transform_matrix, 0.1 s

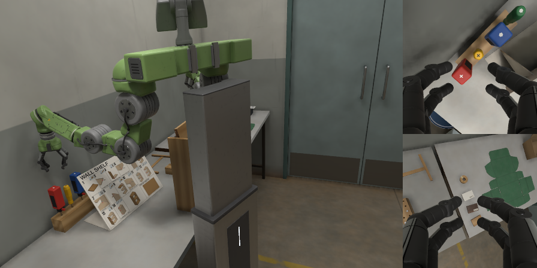R 578 -545 523, 41 -28 -87, 2 -95 32, 21, tips 19 -19 147, 18 19 147, -18 19 147, -18 -18 147. L 613 359 320, 14 0 -99, -42 -91 -6, 49, tips 19 33 147, 18 -33 147, -18 -33 147, -18 33 147. Base. Camera -719 696 862, 67 -66 -35, -72 -69 -8
right matrix: 0.912 0.018 0.409 0.578 0.146 -0.948 -0.282 -0.545 0.383 0.317 -0.868 0.523; gripper: 0.021; thumb: 0.019 -0.019 0.147; index: 0.018 0.019 0.147; middle: -0.018 0.019 0.147; ring: -0.018 -0.018 0.147
left matrix: 0.899 -0.417 0.137 0.613 -0.421 -0.907 0.004 0.359 0.123 -0.062 -0.991 0.320; gripper: 0.049; thumb: 0.019 0.033 0.147; index: 0.018 -0.033 0.147; middle: -0.018 -0.033 0.147; ring: -0.018 0.033 0.147
base: 0.000 0.000 0.000

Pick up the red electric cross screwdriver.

right matrix: 0.913 0.022 0.406 0.577 0.151 -0.945 -0.289 -0.546 0.378 0.325 -0.867 0.523; ring: -0.018 -0.018 0.146
left matrix: 0.912 -0.403 0.073 0.611 -0.404 -0.915 -0.001 0.371 0.068 -0.028 -0.997 0.289; gripper: 0.050
